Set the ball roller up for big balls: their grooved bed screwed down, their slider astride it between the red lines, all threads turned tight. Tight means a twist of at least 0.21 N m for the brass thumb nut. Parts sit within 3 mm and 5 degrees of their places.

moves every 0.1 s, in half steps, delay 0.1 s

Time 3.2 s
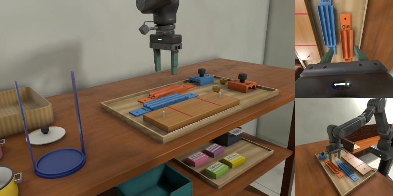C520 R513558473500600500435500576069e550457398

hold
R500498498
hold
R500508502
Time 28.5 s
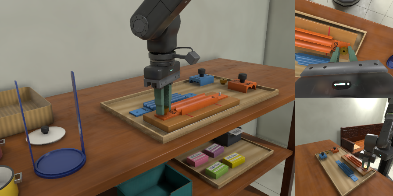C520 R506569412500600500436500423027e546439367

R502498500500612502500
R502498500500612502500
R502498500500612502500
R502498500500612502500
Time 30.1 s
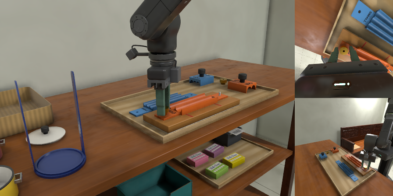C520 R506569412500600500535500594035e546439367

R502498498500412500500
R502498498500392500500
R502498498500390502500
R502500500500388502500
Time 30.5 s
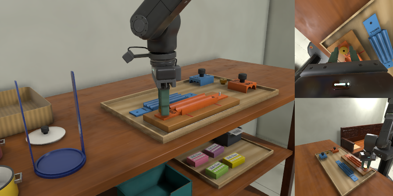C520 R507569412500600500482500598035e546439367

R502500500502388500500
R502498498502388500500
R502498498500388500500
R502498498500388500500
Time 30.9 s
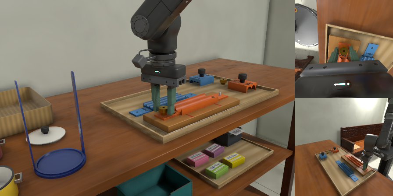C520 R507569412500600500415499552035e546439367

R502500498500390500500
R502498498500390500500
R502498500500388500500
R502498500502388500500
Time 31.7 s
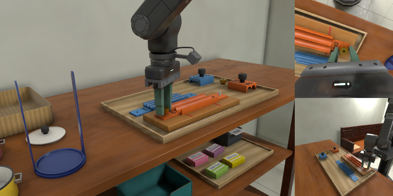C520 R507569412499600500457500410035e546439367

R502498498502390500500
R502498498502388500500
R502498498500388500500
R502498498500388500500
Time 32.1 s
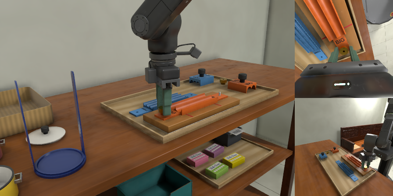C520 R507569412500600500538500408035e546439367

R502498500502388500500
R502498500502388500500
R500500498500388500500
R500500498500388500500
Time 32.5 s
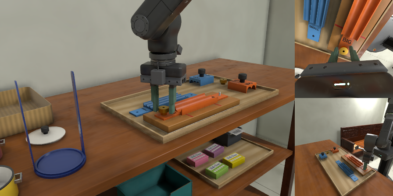C520 R507569413500600500594500467035e546439367

R502498498500388500500
R502496498500390500500
R502498500502398500465
R502498500502434500500
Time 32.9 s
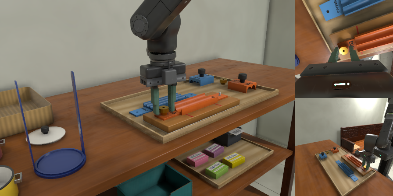C520 R507569412500600500588500547035e546439367

R502498498500476500500
hold
hold
R502500500
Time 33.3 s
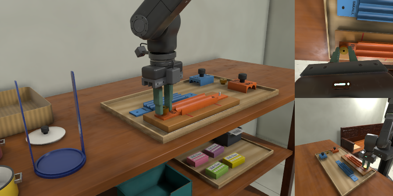C520 R507569412500600500571500571027e546439367

hold
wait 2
R502500500500546502500
R502500500500592502500
R502500500500610500500
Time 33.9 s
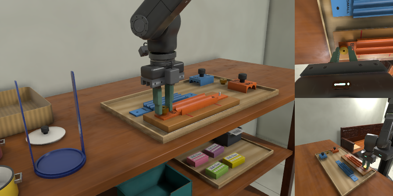C520 R506569412500600500585500553027e546439367

R502500500500612500500
R502500500500612502500
R502500500500612502500
R502500500500614500500
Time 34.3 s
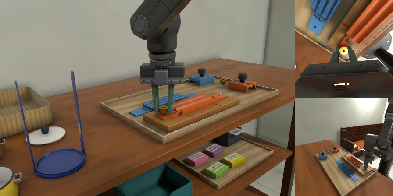C520 R506569412500600500596500473027e546439367

R504500501500614500500
R504500501500612500500
R504500501500612500500
R504500501500612502500
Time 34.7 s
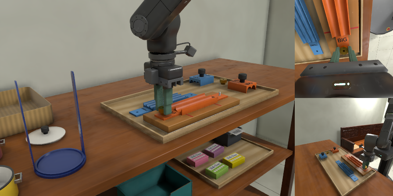C520 R506569412500600500544500410026e546439367

R504500499500612502500
R504500499500612500500
R504500499498612500500
R504500499498612500500
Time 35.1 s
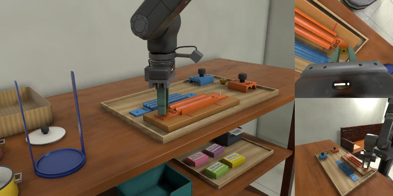C520 R506569412500600500463500407027e546439367

R504500499498612500500
R504500499500612500500
R504500499500612500500
R502500498500612502500
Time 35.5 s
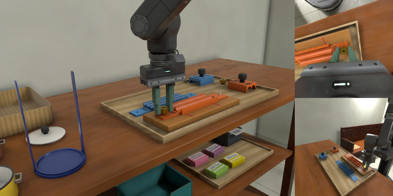C520 R506569413500600500406500466026e546439367

R502500498500612502500
R502500498500612502500
R502500498500612502500
R502500498500612502500
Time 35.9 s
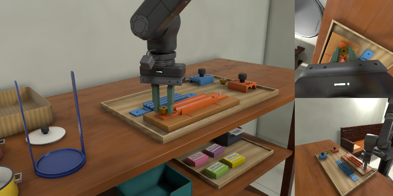C520 R506569413500600500412500547026e546439367

R502500498500612502500
R502500498500612502500
R502500498500612502500
R502500498500610502500
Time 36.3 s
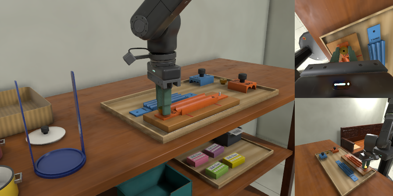C520 R507569412500600500476500597027e546439367

R502500500500604500510
R502500500500566500509
hold
hold
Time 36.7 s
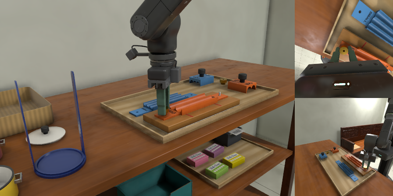C520 R507569412500600500535500594030e546439367

R502498498500492500500
R502498498500454500500
R502498498500412500500
R502498500500392500500
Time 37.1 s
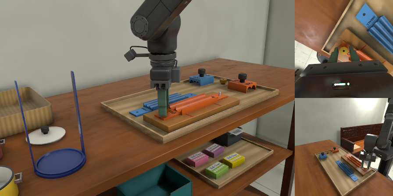C520 R507569412500600500513500599036e546439367

R502498500500388502500
R502498498500388502500
R502498498500388500500
R500498498502388500500
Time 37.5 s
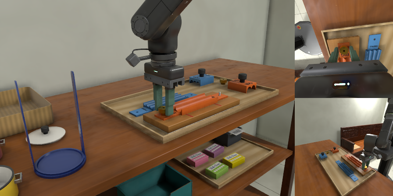C520 R507569412500600500435500576036e546439367

R500498500500388500500
R502498498500390500500
R502500500500390500500
R502498498500388500500
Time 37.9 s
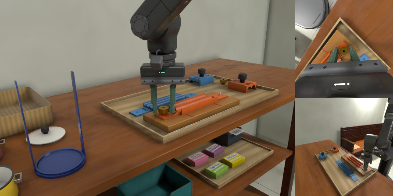C520 R506569412500600500400500503036e546439367

R502498498500388500500
R502498500502388500500
R502498500502388500500
R502498498500388500500
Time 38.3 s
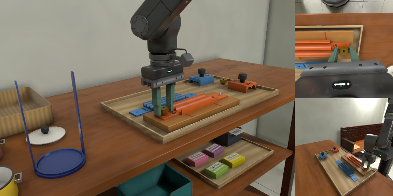C520 R506569413500600500431500427036e546439367

R502500498500388500500
R502500500500390500500
R502498498500390500500
R502498498502388500500
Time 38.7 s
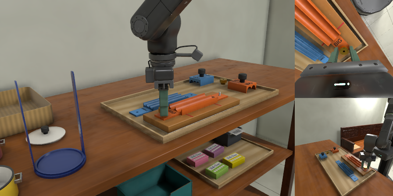C520 R506569413500600500507500400036e546439368

R502498498502388500500
R502498500500388500500
R502498500500388500500
R502498498500388500500
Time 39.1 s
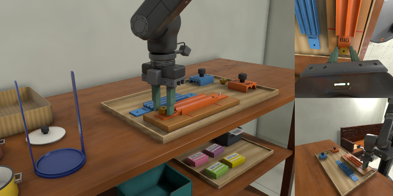C520 R506569413500600500579500439036e546439367

R502498498500388500500
R502498500502388500500
R502500500502390500500
R502498498500390500500
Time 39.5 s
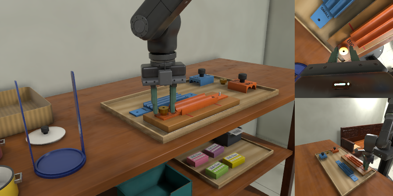C520 R507569413500600500598500518036e546439367

R502498498500396500465
R502498500500434500500
R502498498500476500500
hold
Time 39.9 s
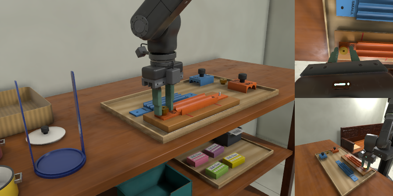C520 R507569412500600500571500571028e546439367

hold
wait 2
R502500500500546500500
R502500500500592500500
R502500500500610502500
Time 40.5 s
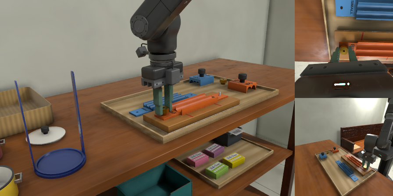C520 R506569412500600500579500561027e546439367

R502500500500612502500
R502500500500612500500
R502500500500612500500
R502500500500612500500
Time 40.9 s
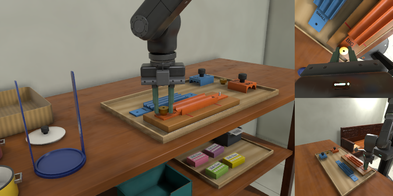C520 R506569412500600500598500483027e546439367

R502500500500612500500
R502500500500612500500
R502500498500612502500
R502500498500612502500
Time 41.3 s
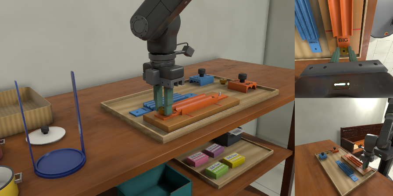C520 R506569412500600500553500415027e546439367

R504500499500612500500
R504500501500612500500
R504500499500612500500
R502500498500612500500
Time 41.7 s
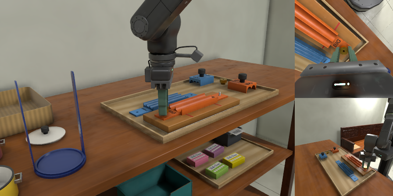C520 R506569412500600500472500404027e546439367

R502500498500610500500
R502500498500610502500
R502500498500612502500
R502500498498612502500
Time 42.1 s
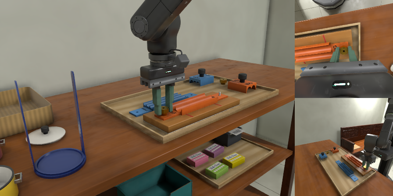C520 R506569412500600501410500456027e546439367

R502500498498612502500
R502500498500612500500
R502500498500612500500
R502500498500612502500
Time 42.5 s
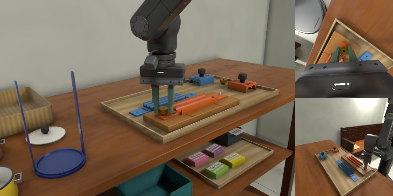C520 R506569412500600500407500537027e546439367

R502498498500612502500
R502498498500612500500
R502500498500612500500
R502500498500612500500
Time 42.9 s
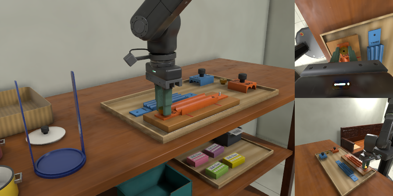C520 R506569412500600500466500594027e546439367

R502500498500604502510
R502500500500564502509
R502498500500524500500
hold
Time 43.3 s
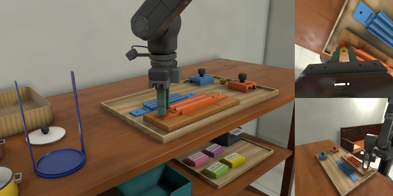C520 R506569412499600500534500594028e546439367

R502498498500492500500
R502498498500454500500
R502498498500412500500
R502498500500394500500
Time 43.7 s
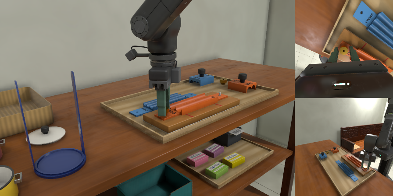C520 R507569412500600500522500598036e546439367

R502500500500390500500
R502500498500390500500
R502498498500390500500
R502498498500390500500
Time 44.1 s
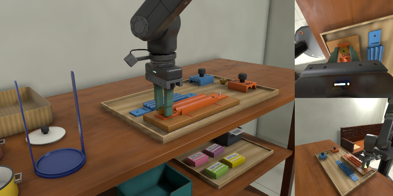C520 R507569412500600500445500583036e546440368

R502498500500390500500
R500498500500390500500
R502498498500390500500
R502498498500390500500
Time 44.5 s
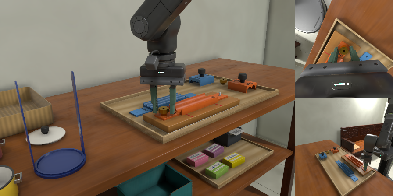C520 R506569413500600500401500516036e546440368

R502498500500390500500
R502498500500390500500
R502500498500390500500
R502498498500390500500
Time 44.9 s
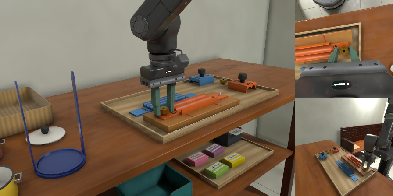C520 R507569413500600500422500438036e546440368

R502498498500390500500
R502498500500390500500
R502500500500398500465
R502500498500436500500
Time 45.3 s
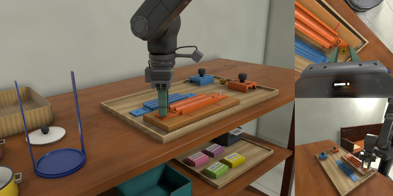C520 R507569412500600500492500400036e546440367

R502498498500476502500
hold
hold
hold
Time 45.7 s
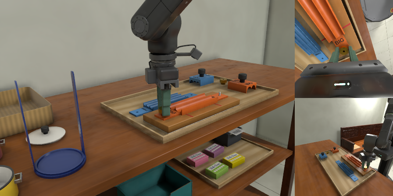C520 R507569412499600500521500402027e546439368

hold
hold
R502498498500544500500
R502498498500588500500
R502498498500606500500
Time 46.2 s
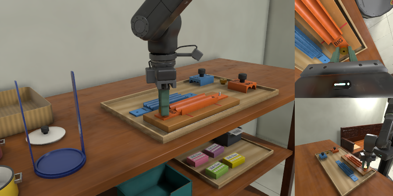C520 R507569412499600500499500400027e546439368

R502498500500606500500
R502498500500606500500
R502498500500606500500
R502498500500606500500
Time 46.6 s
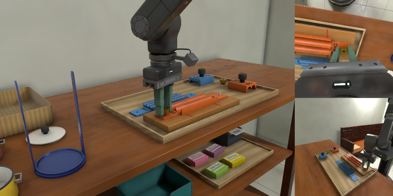C520 R507569412500600500428500431027e546439367

R502498500500608500500
R502498500500608500500
R502498500500606500500
R502498500500606502500
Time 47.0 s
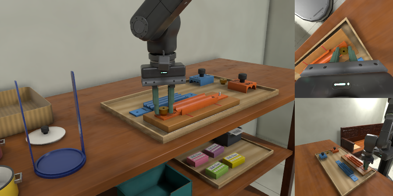C520 R506569412500600500400500503027e546440367

R502498498500608502500
R502498498500610500500
R502498498500610500500
R502498498500608502500
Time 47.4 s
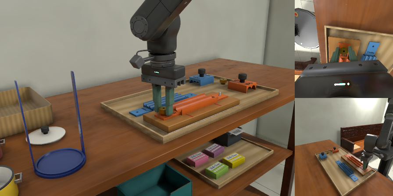C520 R506569412500600500432500574027e546440368

R502498498500600502500
R502498500500564500500
hold
R502500498500506500500
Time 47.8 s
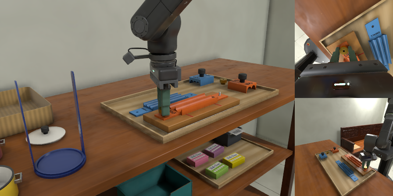C520 R507569412500600500482500598027e546439368

hold
R502498498500502500511
hold
hold
hold
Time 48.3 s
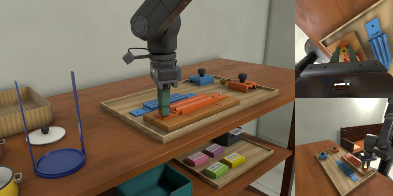C520 R507569412500600500483500599037e546439367

R502500500
hold
hold
hold
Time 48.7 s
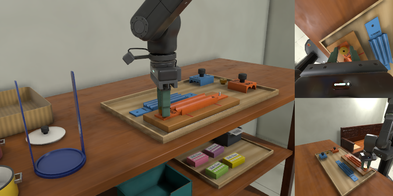C520 R507569413500600500484500599038e546440368

R502472500
R507452507
R529458535502486500500
R553478568500470500503
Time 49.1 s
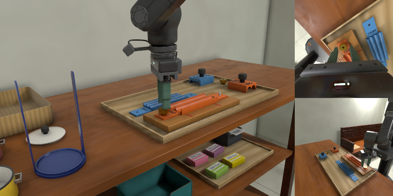C520 R508563414500600500482500598038e549437366

R566492586500448500500
R568498587500430500500
R567498584500420500500
R566498586500418500500
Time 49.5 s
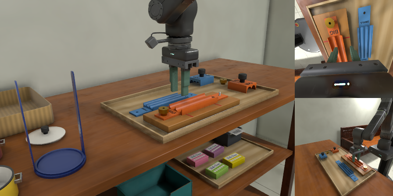C520 R521562432500600500443500582041e555437375

R566498586502416500500
R568500587502416500500
R568498587502418500500
R566498586502418498500
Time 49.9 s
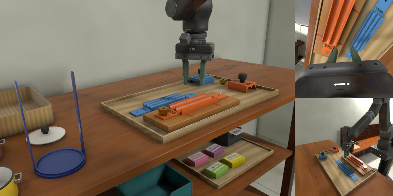C520 R535562451499600500406499534041e561441386

R565498584502416498500
R565500584500416500500
R566500586500418500500
R566500586502418498500
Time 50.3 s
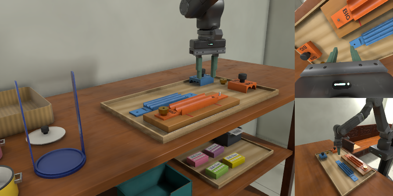C520 R549562470499600499404499473041e567446397

R567498584502416498500
R565498584502416500500
R565500584502418500500
R561502580502424500500
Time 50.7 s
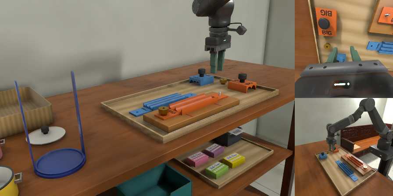C520 R564562490499600500438499422041e573455409

R548506561500444498500
R532510541500464498500
R515506520502482500500
hold
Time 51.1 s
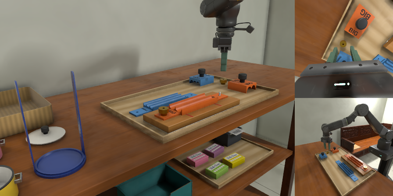C520 R573564502500600499471499404041e578464418

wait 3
R500498498
R498498498
hold
R499498496
